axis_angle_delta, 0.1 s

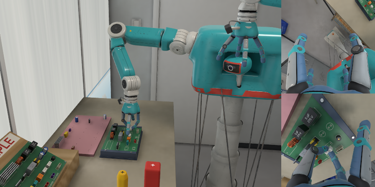R 204 -479 913, 10 2 -99, -9 100 1, 2, tips 0 -7 122, 92 0 113, 0 8 122, -89 0 115. L 349 -56 1304, 0 0 -100, 0 -100 0, 126, tips 0 73 123, 73 0 123, 0 -73 123, -73 0 123. Base. Camera 1305 -225 1512, -92 -17 -35, -19 98 2

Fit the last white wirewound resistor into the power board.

right position: 0.1 0.0 -0.6; rotation: 0.31 0.61 -0.73 0.1; gripper: 0.0; thumb: 0.0 0.1 0.0; index: 0.0 0.0 0.0; middle: 0.0 -0.2 -0.1; ring: 0.0 0.0 0.0
left position: 0.0 0.0 0.0
base: 0.0 0.0 0.0
